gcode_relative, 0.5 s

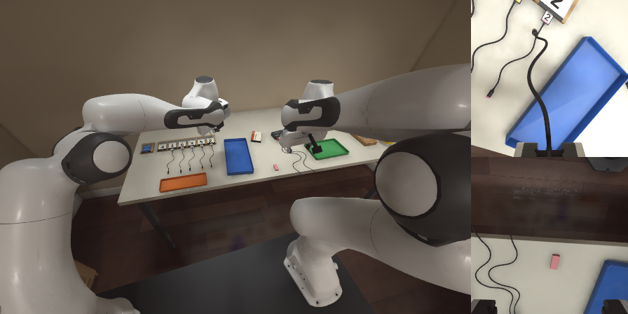R 389 -449 239, 0 0 -100, 0 100 0, 80. L 679 -138 211, 19 -14 -97, 48 -85 21, 17. Camera -85 -23 720, 70 -20 -68, -28 -96 0

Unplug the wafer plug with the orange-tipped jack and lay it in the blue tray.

T1 G91 G1 X0.0 Y0.1 Z0.0
T2 G91 G1 X-8.9 Y-77.9 Z-1.1 A1.2 B-8.6 C-33.7 S0.0
